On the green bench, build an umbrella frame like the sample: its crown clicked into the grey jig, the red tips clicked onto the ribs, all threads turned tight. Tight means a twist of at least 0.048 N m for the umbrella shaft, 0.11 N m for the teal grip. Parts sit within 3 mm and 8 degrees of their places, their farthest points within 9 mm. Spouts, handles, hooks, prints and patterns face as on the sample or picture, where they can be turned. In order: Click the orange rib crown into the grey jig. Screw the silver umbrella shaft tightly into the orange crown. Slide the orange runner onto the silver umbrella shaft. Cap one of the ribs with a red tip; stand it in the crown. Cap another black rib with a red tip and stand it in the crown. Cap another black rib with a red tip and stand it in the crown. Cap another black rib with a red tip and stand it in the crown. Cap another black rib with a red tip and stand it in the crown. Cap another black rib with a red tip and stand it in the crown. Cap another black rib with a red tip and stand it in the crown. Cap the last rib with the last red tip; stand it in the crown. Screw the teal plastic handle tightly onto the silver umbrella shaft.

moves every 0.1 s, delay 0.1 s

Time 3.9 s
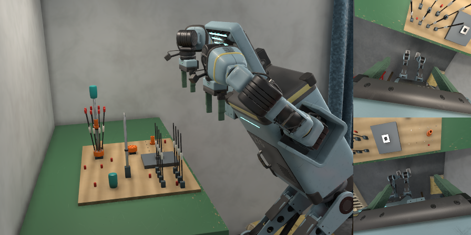C515 R509583698500600500472500596110e549542763 L530592612499600500473500596110e557561543

hold
R500498500 L500498500
R500494500e502493499 L500493500e495501501
R501487500e504486499 L501487500e493498501
R501482500e505480499 L501482500e494492502
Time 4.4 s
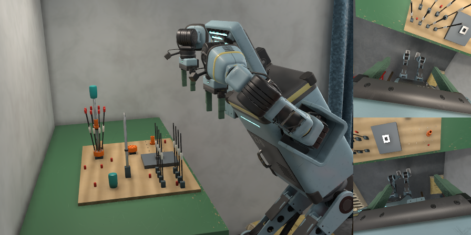C515 R509580698499600500472500596110e550539762 L531588612499600500473500596110e555560543

R501478500500500501500e505478498 L501478500500500501500e496488503
R501473500e505477498 L500474500e497485504
R501474500e504477498 L500475501e498484504
R500477500e504477498 L500477500e499482503
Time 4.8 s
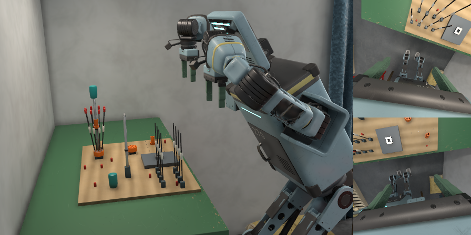C515 R510569698498600500472500596110e552529762 L531578612498600500473499596110e554554544

R500479500e504477499 L500479500e501482502
R500479500e504477499 L501479500e501482502
R501480501e504477500 L501480500499500501500e502482502
R501480501e505477500 L501479500e502481502
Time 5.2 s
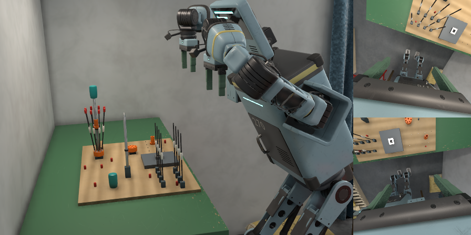C515 R510560698499600500472500596110e554519761 L531568612498600500473500596110e554546545

R501479500500500501500e505476499 L501478501e503480502
R500478500e505475499 L500478501e504480502
R500479500e505475499 L500479500e505480502
R500480500e505475498 L500481500e506481502
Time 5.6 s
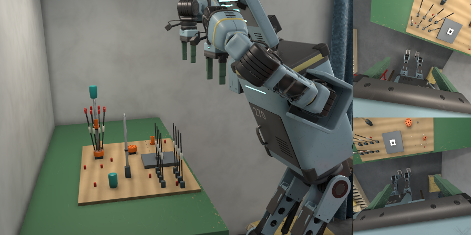C515 R510550698498600500472500596110e556508760 L532558612497600499473500596110e556537547

R501480500e506475498 L501481500e506482502
R501479500e506475498 L500480500e507482503
R500481500e505475498 L500481500e508483503
R498485500e504475497 L499484499e508485503
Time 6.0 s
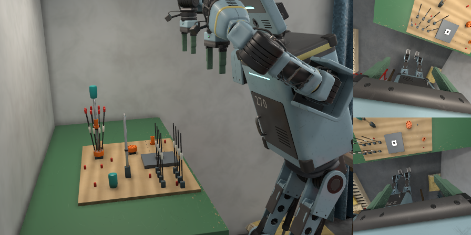C515 R511541698498600500472500596110e558498759 L532550612498600499473500596110e559529548

R497488500500500499500e504476495 L498488499e510487504
R497494499e500484495 L497495499501500499500e505495503
R497501499500500499500 L497501499501500498500e499504502
R497504499500500499500 L497504499
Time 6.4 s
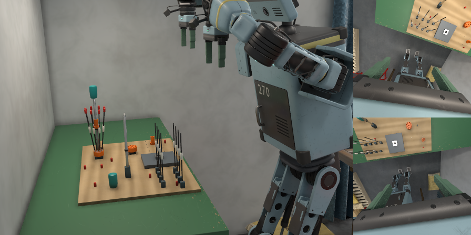C515 R510539698499600500472500596110e558491757 L531547612500600500473500596110e561527549

R499499500 L499499500
hold
hold
B500500501
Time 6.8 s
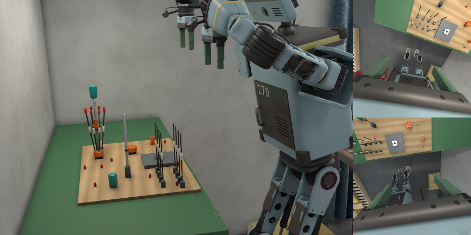C515 R509539698500600500472500596110e558491757 L531547612499600500473500596110e561527549

B504502511
B511505527
B517509545
B521511556
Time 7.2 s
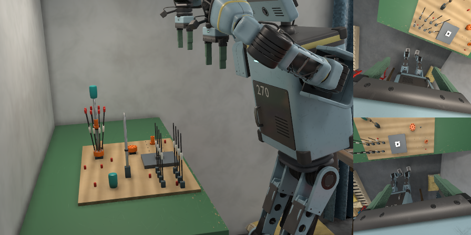C515 R504539688499600500465500594110e548491750 L531547604499600500466500594110e566527543

B523512559
B521511555
B516508544
B509504526
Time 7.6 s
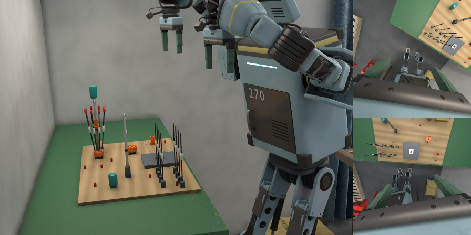C515 R492539662500600500450500587110e526491732 L533548583499600500451499587110e578527530

hold
hold
hold
hold
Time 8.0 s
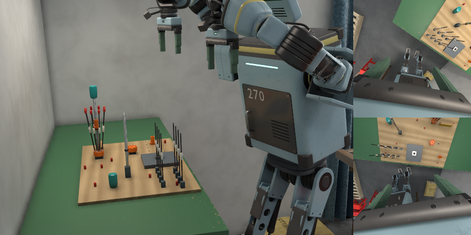C515 R492539661499600500449500586110e525491730 L534547583499600500450500587110e579527529

hold
hold
R499500500
R497500501499500501500
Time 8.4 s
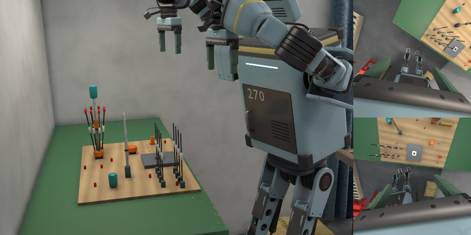C515 R492539660500600500449500586110e525491730 L534547583499600500450500587110e579527529

R493501501499500503500
R489502501498499505500
R485502501497499506500e502501505
R481502502497499507500e503501505
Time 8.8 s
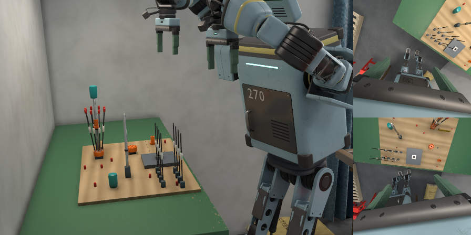C515 R487540661493600497448499586110e525492732 L534547583499600500450500587110e579527529

R478502503497498509500e502502506
R474503503496498511500e501503508
R471501504495497512500e502503509
R468501505496497514500e502504509
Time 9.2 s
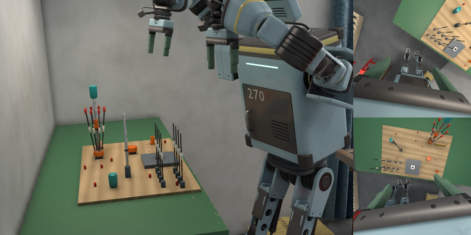C515 R478540662480598492446497584110e525492734 L534547583499600500450500587110e579527529

R465500506496496515500e501506510
R463498507496494517500e502506511
R461497508497493518500e503506512
R461495509497492520500e502507512
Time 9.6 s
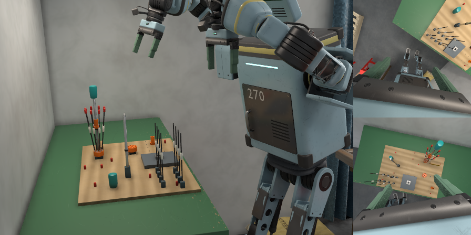C515 R462540665460590484442488581110e526495738 L534547583499600500450500587110e579527529

R461494509498491521500e502508514
R462491510499489522500e503508514
R464490510501488523500e503509514
R467489510502487523500e503511516
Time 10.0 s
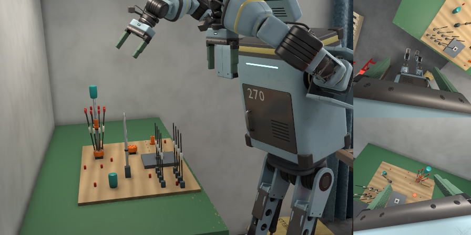C515 R443537670434570473437467570110e527499745 L534547583499600500450500587110e579527529

R470487510503485524500e503512517
R474485510504484526500e504513518
R479485509505483526500e504515518
R484485508507482527500e504517519
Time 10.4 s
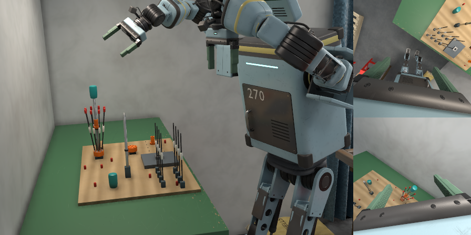C515 R432530674421545459439440552110e528505753 L534547583499600500450500587110e579527529

R489484509509482528500e504519519
R494484509510482530500e505521520
R498487510511482531500e504525521
R503488510513482532500e503529522
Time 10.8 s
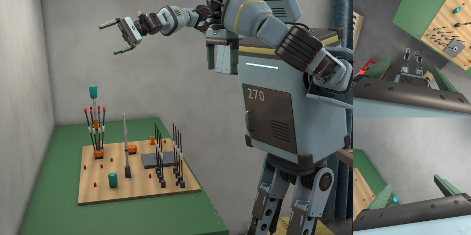C515 R429524678420517442462411526110e530514761 L534547583499600500450500587110e579527529

R507490509514482534500
R511496507515482535500
R514502504516483535500
R518507499517483536500
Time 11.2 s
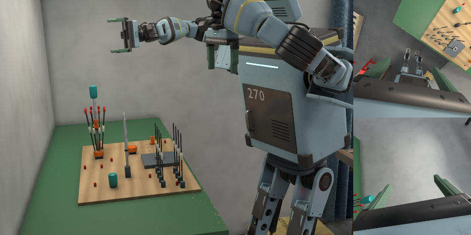C515 R432522681433497426502400502110e530525768 L534547583499600500450500587110e579527529

R521514495517483536500
R523521491517483536500e491534505
R524526487518482536500e488533502
R525531484518482535500e485530498
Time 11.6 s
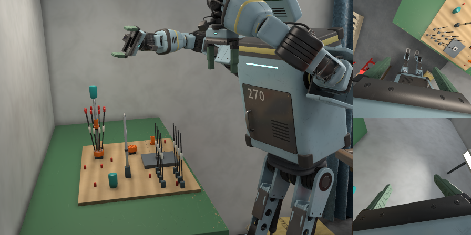C515 R443531678462490408561423483110e526543772 L534547583500600500450500587110e579527529

R526534484518481534500e486527497
R524539484518481533500e484524494
R522542484518481532500e484519493
R520544486518480531500e482515490
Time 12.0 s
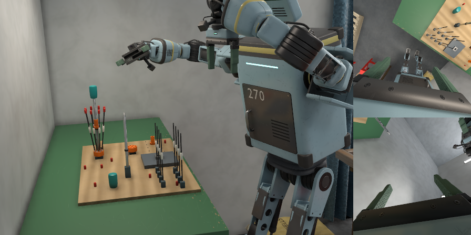C515 R453548671491505401594467490110e520553770 L534547583499600500450500587110e579527529

R518543489519480530500
R515544492519480528500
R512543494518480527500e482509488
R508541498518479526500e483505487
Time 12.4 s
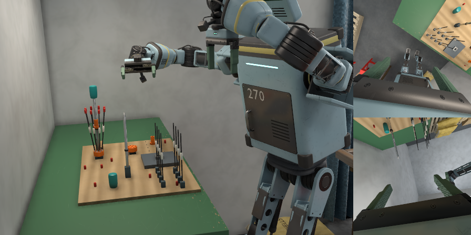C515 R459566667512533406599508515110e513558765 L534547583499600500450500587110e579527529

R505541501520478527500e482502485
R501538504520479524500e483500485
R498533508520480521500e485498486
R495529511520481519500e485496486
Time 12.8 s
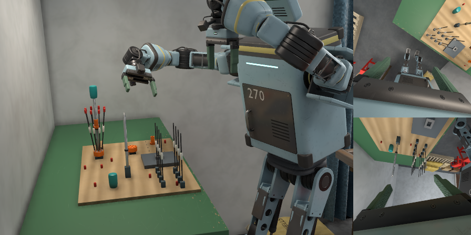C515 R461581668521561423583530547110e508558760 L534547583499600500450500587110e579527529

R492524513519482518500e487495487
R490519515518483516500e489494488
R488513516518485515500e490492488
R487511517518486513500e491492489
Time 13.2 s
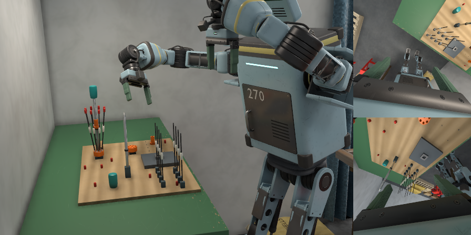C515 R457590674519584450558532575110e502556755 L534547583499600500450500587110e579527529

R487507517517487512500e492492490
R487504517515489510500e493492491
R487500516514490509500e494492492
R488499515514492508500e495491492
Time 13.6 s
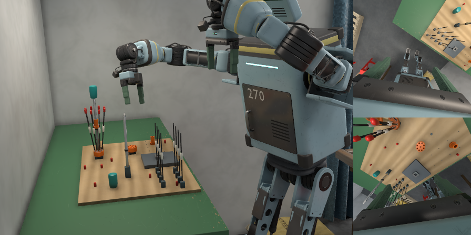C515 R451593682510597478536517592110e498552749 L534547583499600500450500587110e579527529

R489497514512493507500
R491496512510494505500
R492498510509495504500
R493496508507496504500
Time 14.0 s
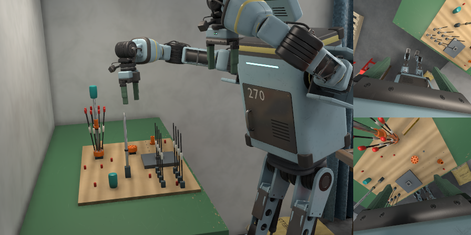C515 R447592687503600494527505596110e496550747 L534547583499600500450500587110e579527529

R495497506505498503500
R498498504504499501500
R499499502
hold
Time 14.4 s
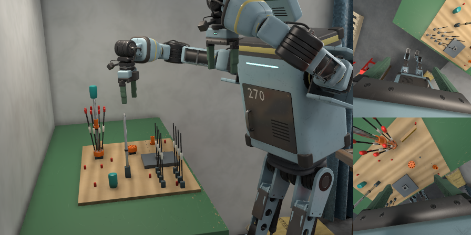C515 R445591689500600500524500597110e495549746 L534547583499600500450500587110e579527529

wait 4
R500500501
hold
hold
hold
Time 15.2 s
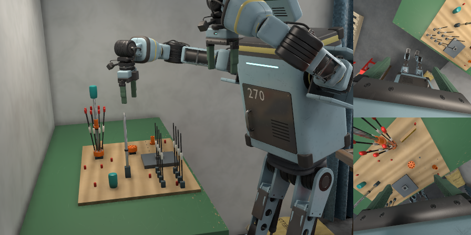C515 R445591689501600500524500597110e495549746 L534547583499600500450500587110e579527529

R501512500500500501460 L507503491e513497491
R501525500500500501460e502504504 L516507480e530491483
R501540500500499500460e502507504 L526510467e548488476
R500549499 L533511458e561487475
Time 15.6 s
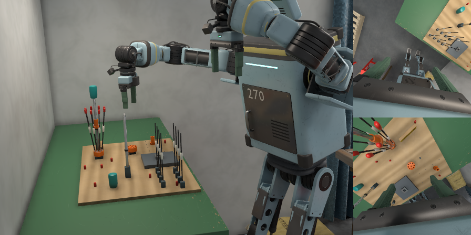C515 R445601689500600500524500597077e496551747 L540550575499600500450500587110e591524523

R501559500 L537514453e565495476
R500560501 L538514453e559509478
R500557501 L537514453e555520480
R500553500 L536516453
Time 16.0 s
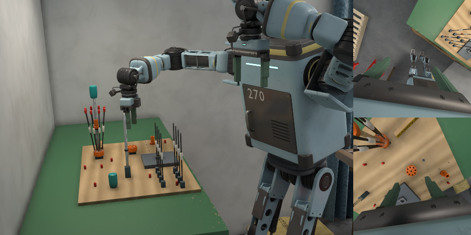C515 R445623690500600500524500597066e496556747 L554555557499600500450499587110e612524515

R500538499499500501500 L536514454
R500526500 L533513458
R500512500 L525509469
L516506480
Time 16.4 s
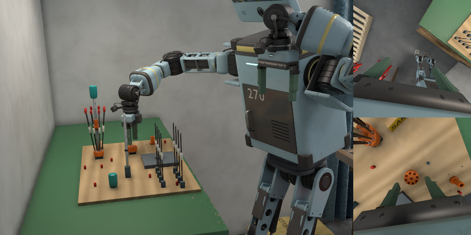C515 R445639690499600500524500597066e494561745 L570561536499600500450499586110e636537509

L507503490
hold
hold
hold
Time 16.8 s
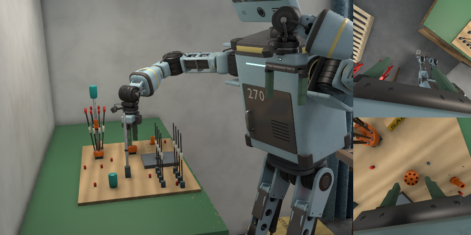C515 R445639690499600500524500597066e494561745 L572562534499600500450500587110e639539509

hold
R499505500500501500500
R498510500
R498515500500501499500
R499515500
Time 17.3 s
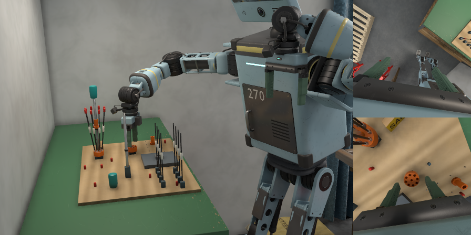C515 R445641690499600500525501597066e494562744 L572562534499600500450500586110e639539509

R499512499
R500509500
hold
R500501500
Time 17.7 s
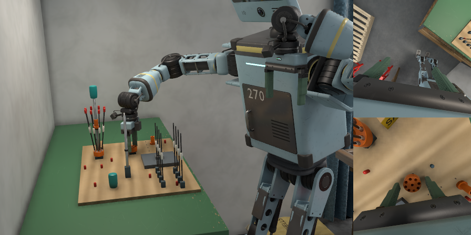C515 R444646690500600500525500597066e493564742 L572562534499600500450500586110e638539509

hold
hold
R500500500500500500465
hold
hold
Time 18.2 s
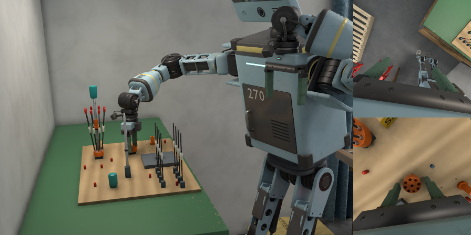C515 R444646690500600500525500597049e493564742 L572562534499600500450500586110e638539509

hold
hold
hold
R500495500
R500485500
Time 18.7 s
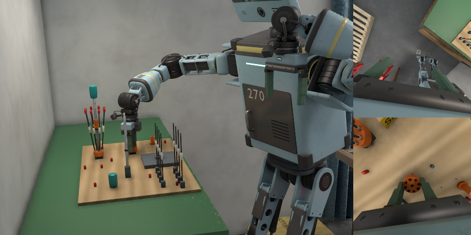C515 R444646690500600500525500597043e493564742 L572562534499600500450500586110e638539509

R504480496
R512484489
R523490480500500500500
R534491469e498495497
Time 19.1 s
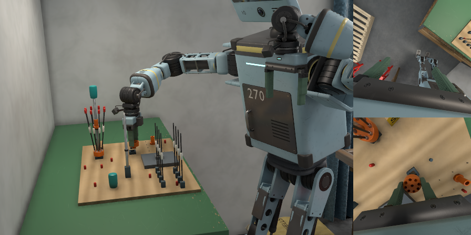C515 R450639685500600500525501597043e494562744 L572562534499600500450500586110e638539509

R541492462e495495492
R544494460500499500500e492497487
R542496462
R537498466499500500500
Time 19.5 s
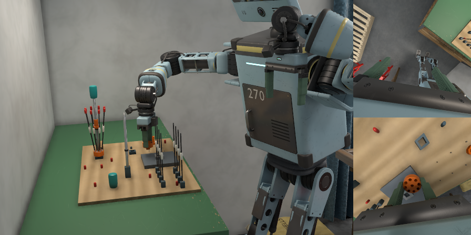C515 R468636668499600500525501597043e491560738 L572562534499600500450500586110e638539509

R527502475
R515507486
R506507495
R502504499
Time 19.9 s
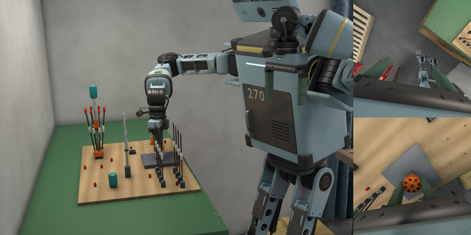C515 R475638661499600499525501597043e488561734 L572562534499600500450500586110e638539509

hold
hold
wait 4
R499502500
R499504500501500499500
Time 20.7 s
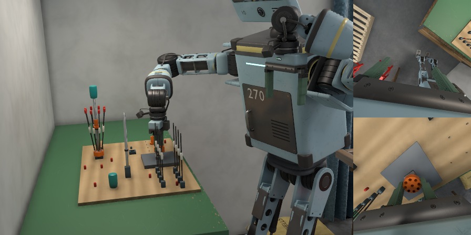C515 R476639661499600499525501597043e488562734 L572562534499600500450500586110e638539509

R499506500
R499506500
R500505500
R500505500
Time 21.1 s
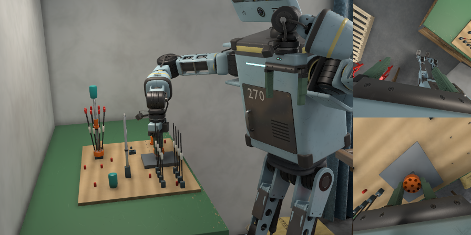C515 R475641661500600500525500597043e488563733 L572562534499600500450500586110e638539509

R500506500
R500505500
R500500500
hold
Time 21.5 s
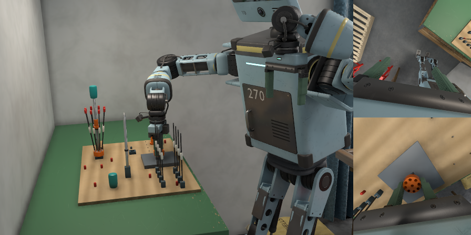C515 R475642661500600500525500597043e488563733 L572562534499600500450500586110e639539509

hold
hold
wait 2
R501504501
R501507501
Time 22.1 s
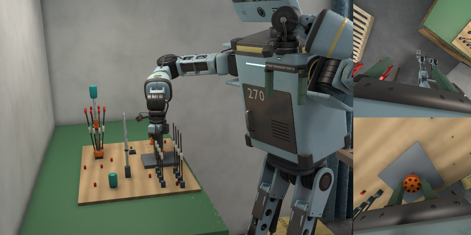C515 R475642661500600500525500597043e488564733 L572562534499600500450500586110e638539509

R501510501
R501512501
R501513501
hold
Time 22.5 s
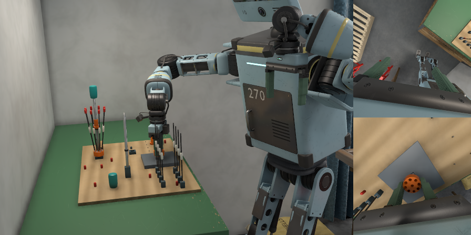C515 R475642661499600499525501597043e488564733 L572562534499600500450500586110e639539509

hold
hold
R500508501
R500504501
R500501501
